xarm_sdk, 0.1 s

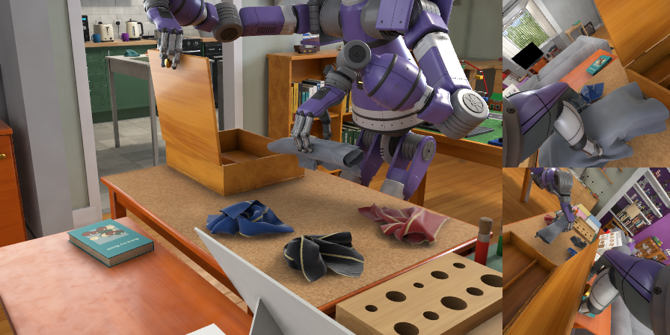R 633 -113 1112, 13 0 -99, 0 100 0, 28, tips 15 17 125, 15 76 125, 7 43 74, -10 40 66. L 442 231 938, 0 0 -100, -100 3 0, 60, tips 17 2 124, 21 -74 125, 4 -72 126, -13 -70 122. Base. Camera 1199 1093 1239, -54 -79 -30, -83 56 -1
right.set_servo_cartesian([632.8, -113.1, 1111.5, -179.9, 7.5, -179.9])
right.set_gripper_position(246)
right.move_thumb(15.0, 17.1, 124.6)
right.move_index(15.1, 76.3, 125.5)
right.move_middle(6.7, 43.5, 74.2)
right.move_ring(-10.0, 40.3, 65.6)
left.set_servo_cartesian([442.2, 231.1, 938.2, 180.0, 0.2, -91.9])
left.set_gripper_position(530)
left.move_thumb(16.9, 2.0, 124.0)
left.move_index(21.1, -73.5, 125.2)
left.move_middle(4.2, -72.1, 125.7)
left.move_ring(-12.7, -70.0, 121.8)
base.move(0.0, 0.0, 0.0)

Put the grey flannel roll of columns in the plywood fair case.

right.set_servo_cartesian([632.7, -113.1, 1111.6, -179.9, 7.5, -179.9])
right.set_gripper_position(248)
right.move_thumb(14.8, 17.3, 124.6)
right.move_index(14.1, 76.3, 124.5)
right.move_middle(6.7, 43.8, 73.8)
right.move_ring(-10.0, 40.0, 64.9)
left.set_servo_cartesian([442.1, 231.1, 938.6, 179.9, 0.1, -91.9])
left.set_gripper_position(401)
left.move_thumb(15.7, -21.5, 123.9)
left.move_index(20.9, -61.6, 122.6)
left.move_middle(4.5, -64.6, 123.5)
left.move_ring(-12.5, -66.5, 120.9)
base.move(2.9, 0.0, 0.0)
